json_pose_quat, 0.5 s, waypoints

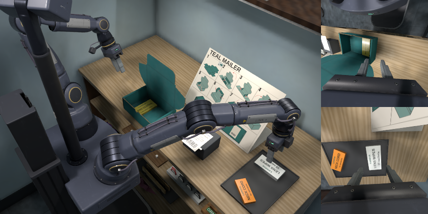R 558 -545 110, 1 -10 -99, 100 5 0, 68. L 339 197 184, 11 -40 -91, -2 91 -41, 34. Base. Camera -209 -795 1043, 44 55 -71, 78 -63 -1
{"right": {"position": [0.558, -0.545, 0.110], "rotation": [0.039, 0.687, 0.725, -0.034], "gripper": 0.068}, "left": {"position": [0.339, 0.197, 0.184], "rotation": [0.053, -0.020, 0.977, -0.206], "gripper": 0.034}, "base": [0.000, 0.000, 0.000]}

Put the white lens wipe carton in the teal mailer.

{"right": {"position": [0.557, -0.543, 0.028], "rotation": [0.035, 0.687, 0.725, -0.034], "gripper": 0.071}, "left": {"position": [0.339, 0.196, 0.184], "rotation": [0.054, -0.020, 0.978, -0.203]}}
